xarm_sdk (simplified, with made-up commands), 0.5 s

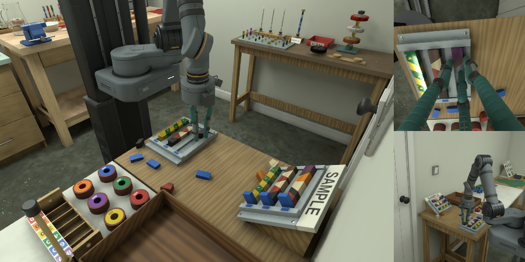R 409 -19 35, 1 2 -100, 78 62 2, 27. Base. Camera 829 -522 531, -52 61 -59, 76 64 -1
arm.set_servo_cartesian([408.9, -19.1, 34.6, 179.1, -0.6, 128.4])
arm.set_gripper_position(182)
base.move(0.0, 0.0, 0.0)

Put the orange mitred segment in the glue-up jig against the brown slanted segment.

arm.set_servo_cartesian([408.8, -19.0, 41.6, 179.1, -0.6, 128.4])
arm.set_gripper_position(249)
